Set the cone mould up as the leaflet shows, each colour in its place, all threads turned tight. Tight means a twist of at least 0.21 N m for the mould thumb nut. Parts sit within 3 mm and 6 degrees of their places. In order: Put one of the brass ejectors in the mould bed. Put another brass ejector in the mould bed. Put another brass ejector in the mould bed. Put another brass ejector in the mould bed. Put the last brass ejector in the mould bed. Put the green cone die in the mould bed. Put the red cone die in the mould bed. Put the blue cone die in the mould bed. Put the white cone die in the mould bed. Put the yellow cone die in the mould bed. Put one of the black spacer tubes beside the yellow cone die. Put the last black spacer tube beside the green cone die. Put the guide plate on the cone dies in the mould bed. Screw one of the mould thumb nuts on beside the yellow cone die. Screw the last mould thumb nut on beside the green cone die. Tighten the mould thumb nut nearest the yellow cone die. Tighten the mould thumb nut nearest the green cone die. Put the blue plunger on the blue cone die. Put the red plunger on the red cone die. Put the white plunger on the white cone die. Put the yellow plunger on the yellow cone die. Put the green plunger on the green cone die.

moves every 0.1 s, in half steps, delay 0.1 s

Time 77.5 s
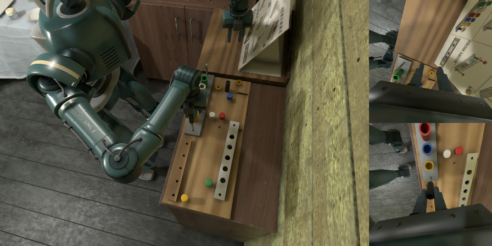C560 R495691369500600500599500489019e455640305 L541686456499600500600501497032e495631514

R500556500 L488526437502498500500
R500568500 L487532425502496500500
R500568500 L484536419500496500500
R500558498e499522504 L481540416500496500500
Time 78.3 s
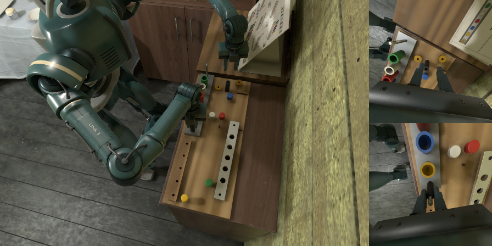C560 R495710369500600500599500489018e454648306 L535700427499600501600501501032e503638494

L495536476500498500500
L499530492
L500516500
R500494500
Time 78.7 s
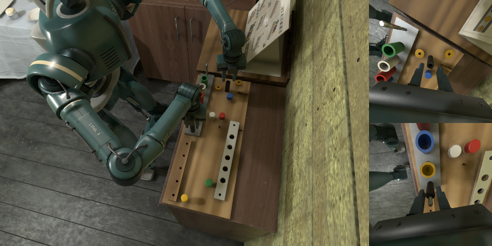C560 R495711369500600500599500489028e454648306 L534707421499600501600501503032e504641488

R500470500
R500444500 L500500500
R500430500
R502432498500500500517
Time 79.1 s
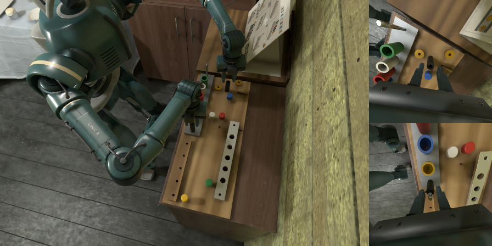C560 R495703369500600500599500489028e454644305 L534708421499600501600501503032e504642488

R518450484500502500500
R536476467500504500500
R556502449502508500500
R571522437504510498500
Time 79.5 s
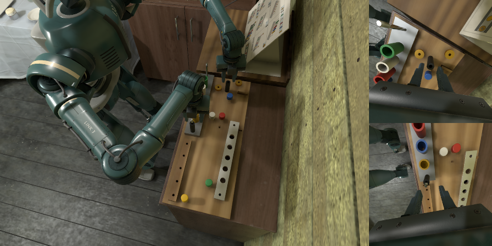C560 R500694364500600500599500487045e454641304 L534708421499600501600501503032e504642488

R578538430504510498500
R576548430502510498500
R576556432501510496500
R571562439501510496500
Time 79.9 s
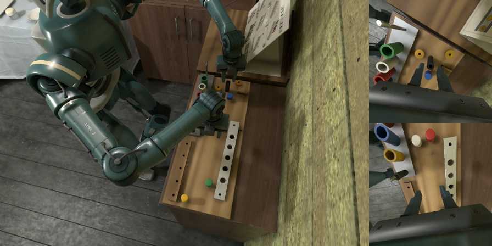C560 R514701351501600503598499481045e454643304 L534708421499600501600501503032e504642488

R558564448500508498500
R545562460500506498500
R526548479
R509536493
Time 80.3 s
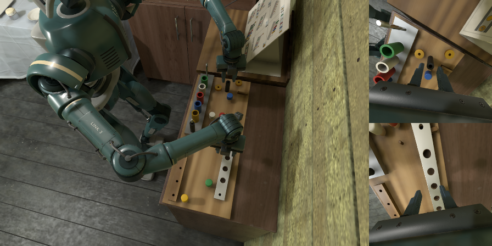C560 R527714340503600504597498475045e457649309 L534708421499600501600501503032e504642488

R502518500
hold
hold
hold
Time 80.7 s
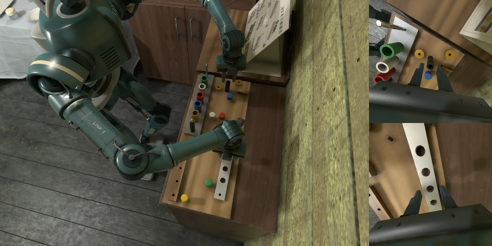C560 R528719339503600503597498474045e457651310 L534708421499600501600501503032e504642488

hold
L500520500
L500540500
L500540500
L500526500
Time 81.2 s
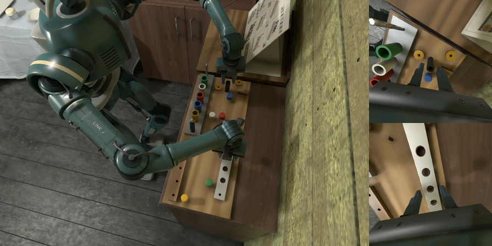C560 R528719339503600503597498474045e457651310 L534713421499600501600501503032e504645488

hold
L500504500
hold
L500500500500500500468
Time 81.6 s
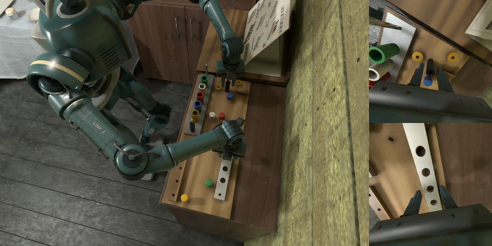C560 R528719339503600503597498474045e457651310 L534715421499600501600501503032e504645488

hold
hold
hold
hold
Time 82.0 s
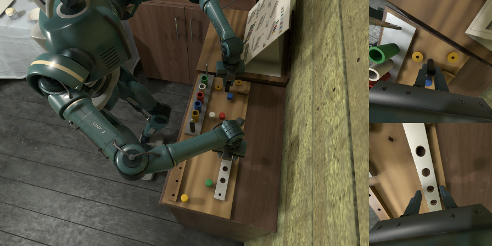C560 R528719339503600503597498474045e457651310 L534715421499600501600501503018e504645488

hold
L500488500
L500466500
L493440507500498500500
L476420519500492500500
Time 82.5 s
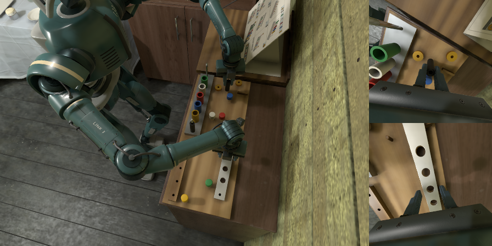C560 R528719339503600503597498474045e457651310 L534712421499600501600501503018e504644488

L459410529500486500500e492450547
Re498496498 L449410541500484500500
L439418548500480502500
L434426551500478502500
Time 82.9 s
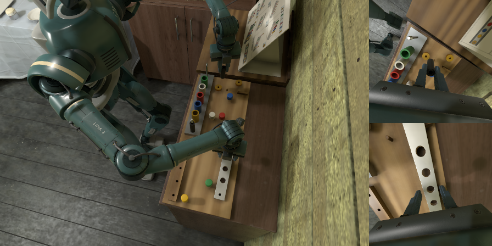C560 R528719339503600503597498474045e457651310 L527694427500600500599500511018e502634497

L437448548502478502500
L447474541502482502500
L463500529500488502500
L483518512500494500500
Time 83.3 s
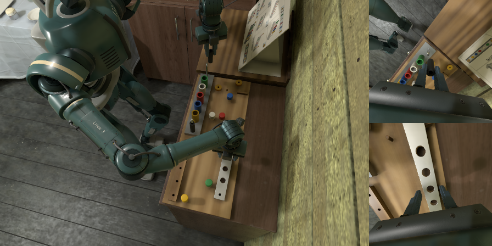C560 R528719339503600503597498474045e457650310 L514683437500600501597500526018e497629509

L496522502
L500514498
hold
hold
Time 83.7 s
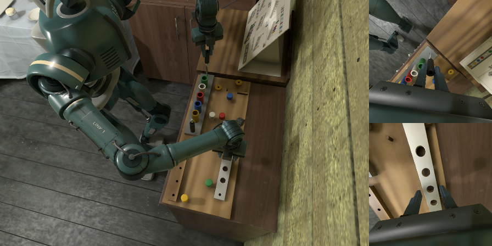C560 R528719339503600503597498474045e457650310 L512686438500600501596500528018e496631511

L500512500
L500524500
L500526502500500502500
L500520500
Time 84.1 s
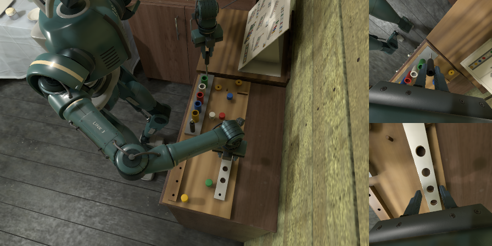C560 R528719339503600503597498474045e457650310 L512689438500600501596500528018e496632511

L500512500
hold
hold
hold
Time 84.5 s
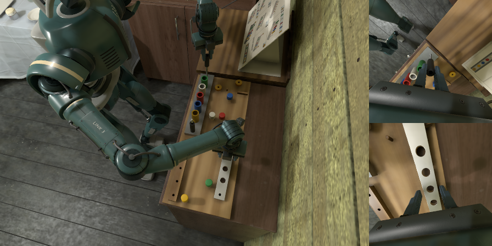C560 R528719339503600503597498474045e457650310 L512691438499600501596501528018e496633511

R500518500 L500516500
R500532500500502502500 L502536500
R500532502 L502556500
R500518502500500500460 L500568500
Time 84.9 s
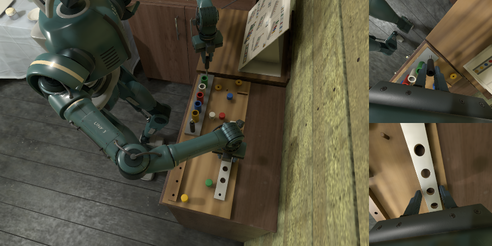C560 R528723339503600504596498474045e458652311 L512696438499600501596501528018e496635511

R500510500500500500460 L500568500
R500504498500500500460 L500558500
R500502498500500500462 L500538500
L500518500
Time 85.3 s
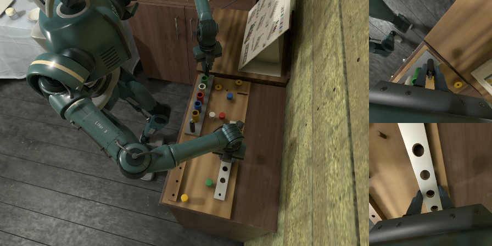C560 R528724340503600504597499474038e458653311 L512710438499600501596501528018e497641510

L500506500
R500498500 L500502500500500498511
R500478500
R499454504 L500500500500500500500
